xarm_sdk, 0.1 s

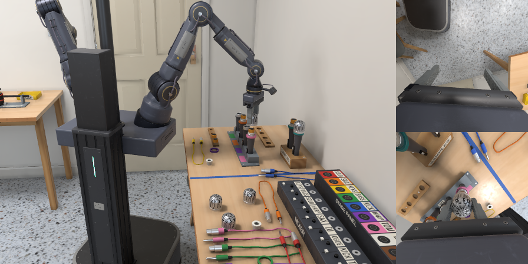R 139 -581 198, 0 0 -100, -95 32 0, 45. L 337 427 288, 0 0 -100, 0 100 0, 110. Base. Camera -1307 -731 734, 89 24 -38, 27 -96 0
right.set_servo_cartesian([139.2, -581.2, 198.4, 180.0, -0.1, -108.7])
right.set_gripper_position(348)
left.set_servo_cartesian([337.0, 426.9, 287.6, -180.0, -0.1, -180.0])
left.set_gripper_position(850)
base.move(0.0, 0.0, 0.0)

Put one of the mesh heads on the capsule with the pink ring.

right.set_servo_cartesian([138.9, -581.2, 195.7, 179.9, -0.1, -107.7])
right.set_gripper_position(255)
left.set_servo_cartesian([337.2, 426.8, 287.6, -179.9, -0.1, -180.0])
base.move(-0.1, -0.1, 0.0)
